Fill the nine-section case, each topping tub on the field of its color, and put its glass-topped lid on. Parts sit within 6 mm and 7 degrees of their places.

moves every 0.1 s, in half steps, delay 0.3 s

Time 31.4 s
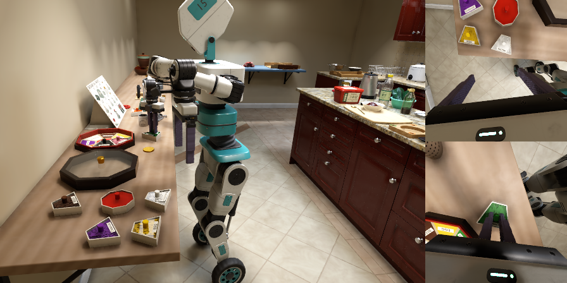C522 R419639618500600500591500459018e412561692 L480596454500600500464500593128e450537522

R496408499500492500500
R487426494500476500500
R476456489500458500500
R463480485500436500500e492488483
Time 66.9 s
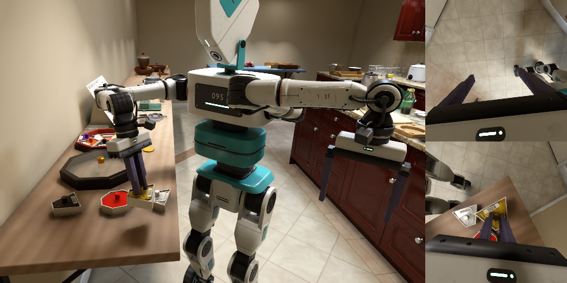C522 R448617432518598489453499412018e403563502 L586596385500600500416499554128e522537422

R445502634502480499500
R445502634502480499500
R445500632502480501500
R445500632502480501500
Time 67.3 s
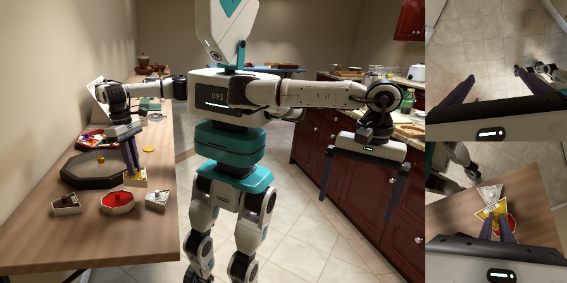C522 R436617461519598492466499406018e392564530 L586596385500600500416499554128e522537422

R445500634502480499500
R443502633502480499500
R443500633502480501500
R445500634502480501500e574476617
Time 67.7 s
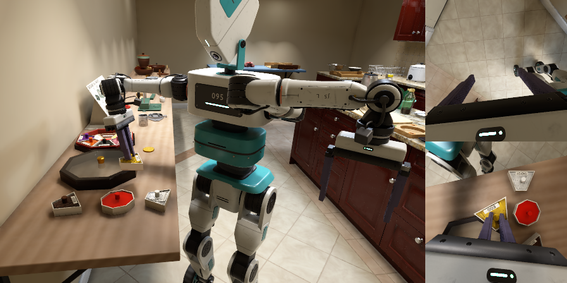C522 R423617490520598495481499402018e393562562 L586596385500600500416499554128e522537422

R445500632502480501500e582484605
R443500631502482501500
R443502633502482501500
R442502635502480501500
